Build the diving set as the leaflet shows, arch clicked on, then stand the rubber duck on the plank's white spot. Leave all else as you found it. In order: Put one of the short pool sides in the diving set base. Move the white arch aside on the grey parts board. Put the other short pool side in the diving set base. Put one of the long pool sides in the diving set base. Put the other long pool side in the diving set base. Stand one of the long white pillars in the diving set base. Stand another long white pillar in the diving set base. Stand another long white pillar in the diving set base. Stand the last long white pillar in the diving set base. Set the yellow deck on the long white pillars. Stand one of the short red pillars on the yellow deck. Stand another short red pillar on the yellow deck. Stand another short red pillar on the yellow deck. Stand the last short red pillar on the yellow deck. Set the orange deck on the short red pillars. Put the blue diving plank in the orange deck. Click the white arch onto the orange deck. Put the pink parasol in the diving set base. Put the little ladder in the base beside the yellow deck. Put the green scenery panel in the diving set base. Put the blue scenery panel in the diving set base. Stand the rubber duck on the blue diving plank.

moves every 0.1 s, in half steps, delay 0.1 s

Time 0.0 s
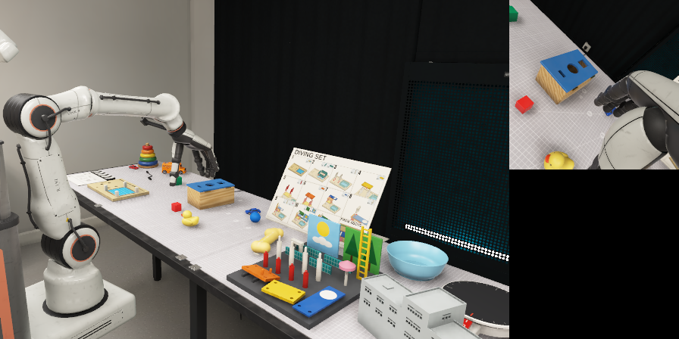C515 R442607606501600500557500582136t521485675i530648677m506649678r482650673l460647646e366539492

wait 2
Ri501500500m501500500r500485502l500497502
Ri503500500m502500500r501441491l502469509
Ri503500500m503500500r502417458l509424494
Rr503431425l510414454
Rr502469435l506446436
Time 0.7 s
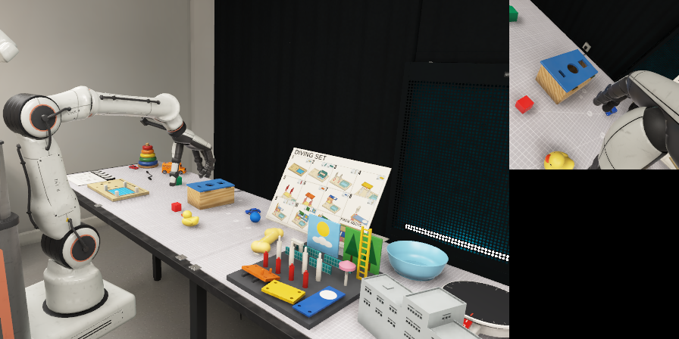C515 R442607606501600500557500582136t521485675i533648677m508649678r484572646l466587649e366539492

Rl501487452
R500500500r501500492l499502479
Ri501500500r501500497l501500495
R501496499l501500497
R501488499l501500497e500490500
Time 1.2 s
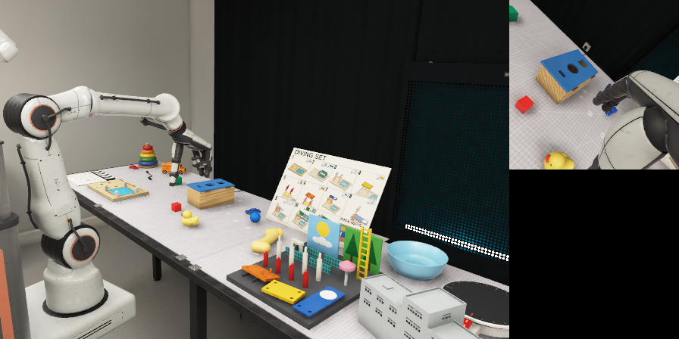C515 R442607606501600500557500582136t521484675i534648677m509649678r486557595l469554588e366539492

R499480499l501501498e500480500
R499472499l501501498e500470500
R501464499e500464500
R501454499e500460500
R500446500e500458500
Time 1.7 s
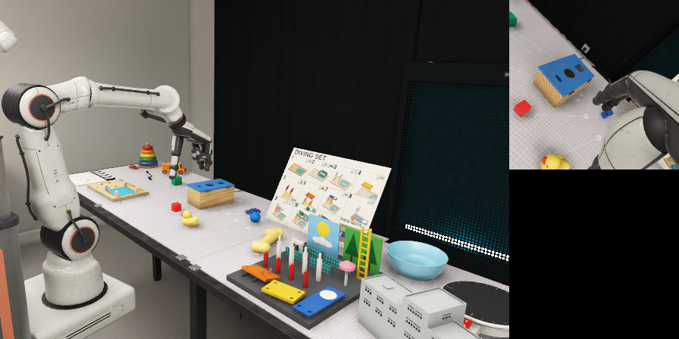C515 R442599606501600500557500582136t521484675i534648677m509649678r486557594l470556585e366533492

R500448500e500458500
R501456499e500458500
R501462499e500460500
R500460500e500460500
R500460500e500460500
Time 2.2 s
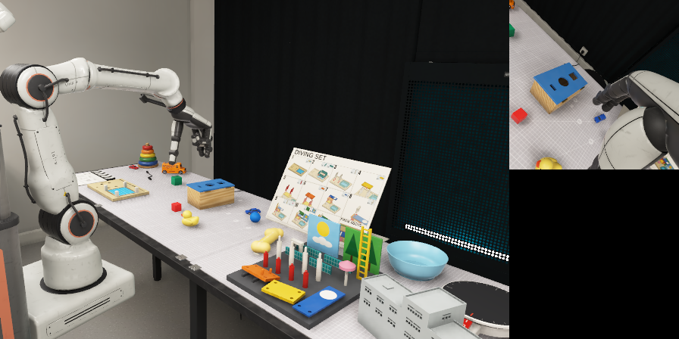C515 R442587606501600500557500582136t521484675i534648677m509649678r486557594l470556584e366522492

R500460497e500460500
R500462497e500460500
R500456500e500458500
R500458500e500458500
R501456499e500458500
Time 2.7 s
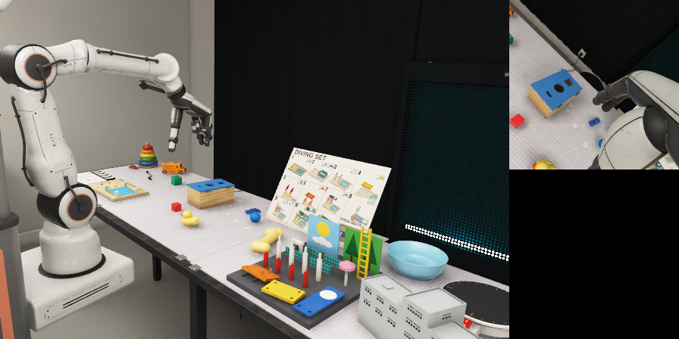C515 R442575606501600500557500582136t521484675i534648677m509649678r486557594l470556584e366511492

R501462499e500460500
R500458500e500460500
R499462499e500460500
R500460497e500460500
R501460499e500460500
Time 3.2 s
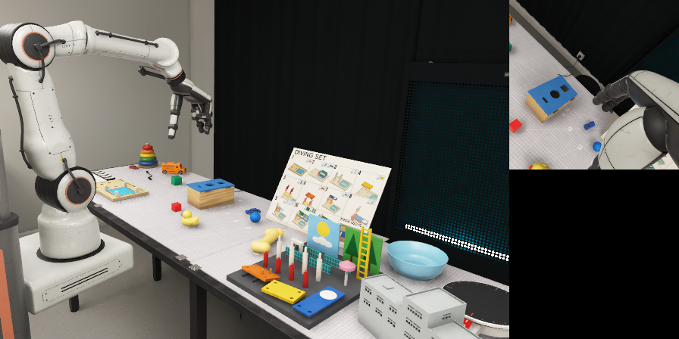C515 R442565606501600500557500582136t521484675i534648677m509649678r486557594l470556584e366500492

R501456499e500460500
R500458500e500460500
R500460500e500460500
R500460500e500460500
R500460497e500460500
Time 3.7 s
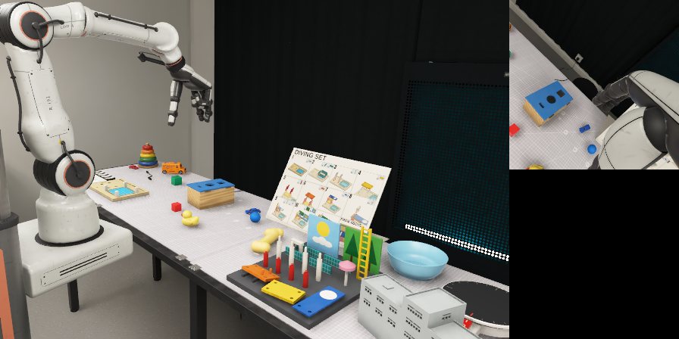C515 R442553606501600500557500582136t521484675i534648677m509649678r486557594l470556584e366489492

R500462497e500460500
R501466499e500458500
R500474500e500462500
R500484500e500476500
hold
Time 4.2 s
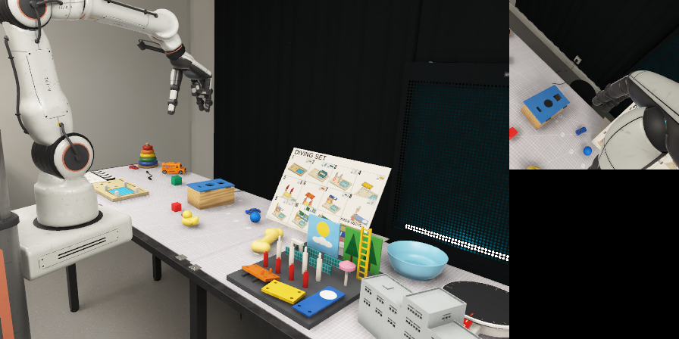C515 R442545606501600500557500582136t521484675i534648677m509649678r486557594l470556584e366478492

R500498497
hold
hold
hold
B500501499
B500509491
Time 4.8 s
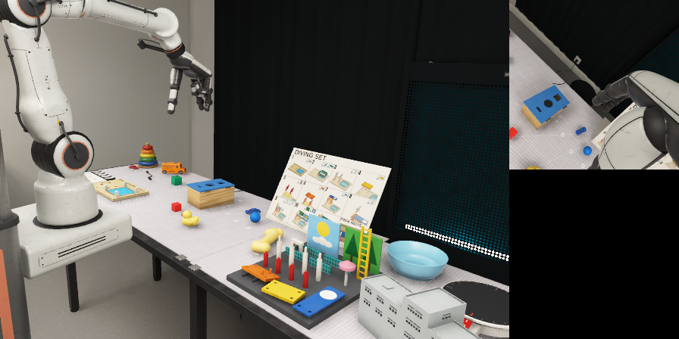C515 R442544606501600500557500582136t521484675i534648677m509649678r486557594l470556584e366477492

B499524477
B499539463
B499548454
B499552450
B499547454
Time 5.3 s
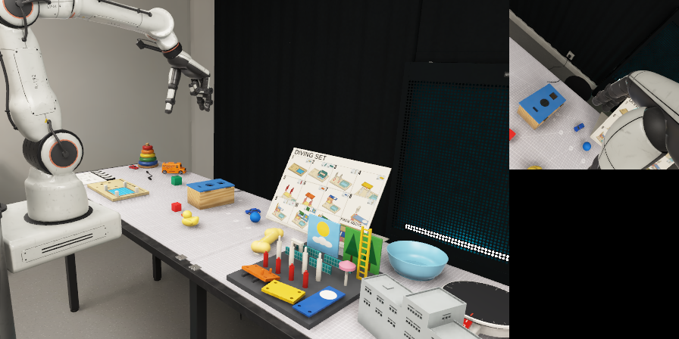C515 R441544606501600500565500576136t521484675i534648677m509649678r486557594l470556584e353477501

B500538463
B500524477
hold
hold
hold
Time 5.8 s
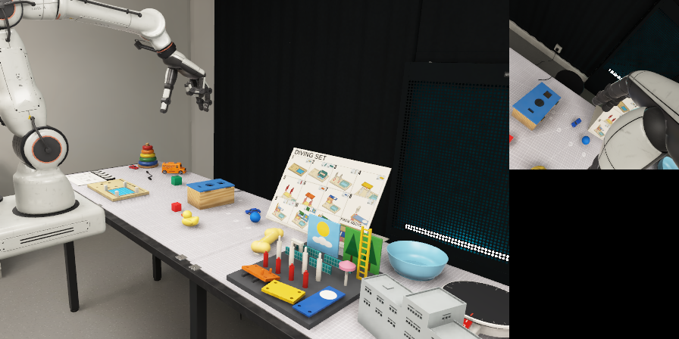C515 R438544607501600500573500568136t521484675i534648677m509649678r486557594l470556584e340477512

hold
hold
hold
hold
R512506488t500504501i500493501m500496500
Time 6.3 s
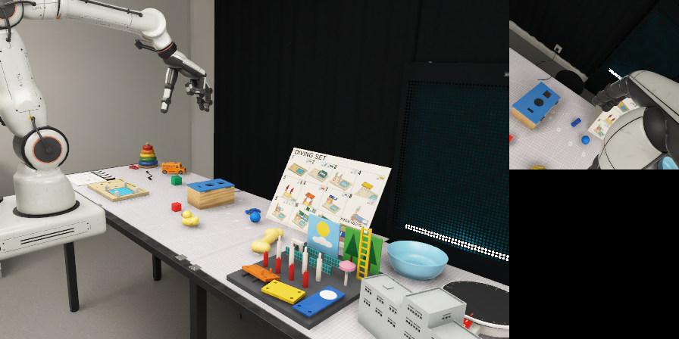C515 R439544606501600500573500568136t521484675i534648677m509649678r486557594l470556584e340477512

R526516476t500510501i500487501m500490500
R546528462t500511501i500486500m500488500
R559534452501500498500t500513500i500489500m500488500
R569540443t500512500i500488500m500488500
R575544437501502498500t500512500i500487500m500488500
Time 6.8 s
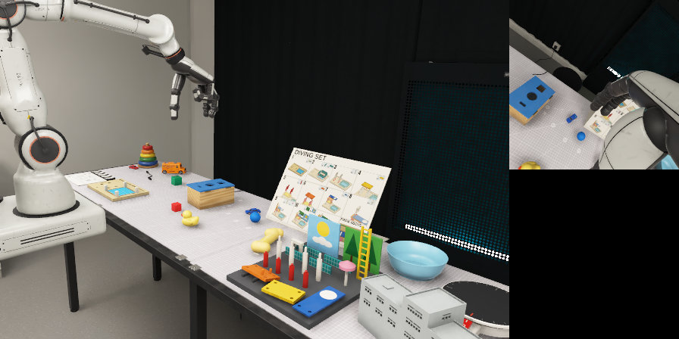C515 R448550599501600500573500568116t522497677i534632678m509636678r486557594l470556584e341476515

R574544439502502497500t500513500i500488500m500488500
R572544438t500512500i500488500m500488500
R572544438t500511500i500488500m500488500
R576546439501502498500t500510500i500488500m500488500
R576546439502502497500t500510500i500488500m500488500
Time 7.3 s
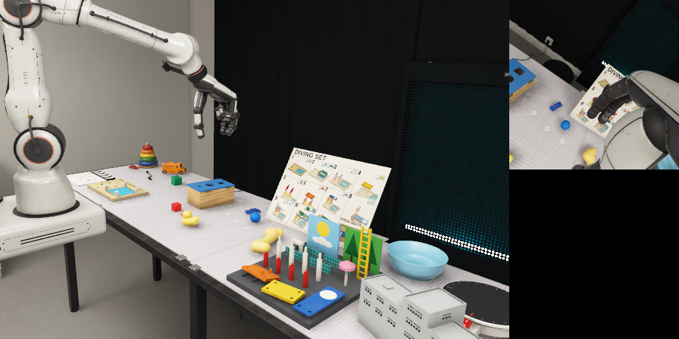C515 R468562582501600501573498568076t522517677i534612678m509617678r486557594l470556584e351475523

R575546437t500509500i500488500m500488500
R572544438t500509500i500488500m500488500
R572544438499502497500t500510500i500488500m500488500
R574544439500502496500t500510500i500489500m500488500
R574544439t500510500i500494500m500488500
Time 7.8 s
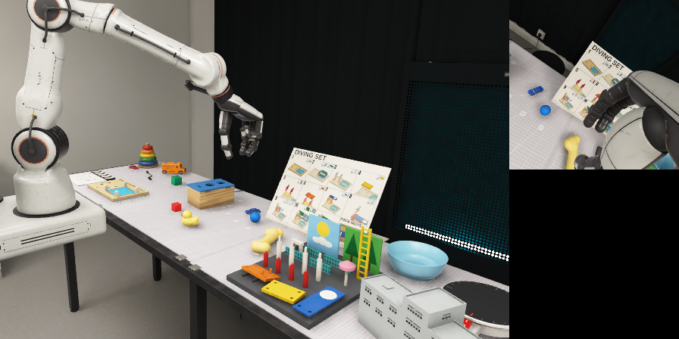C515 R488575565502600502574497567042t522531677i534592678m509597678r486557594l470556584e370477525

R574544439500502496500t500511500i500496500m500495500
R574544439t500507500i500499500
R572544438t500508498i499494498m500495498r500500499l500500499
R574544439500502496500t500501500i500499500m500498500r499500500l500499500
R573544441t500504499i500498499m500498499
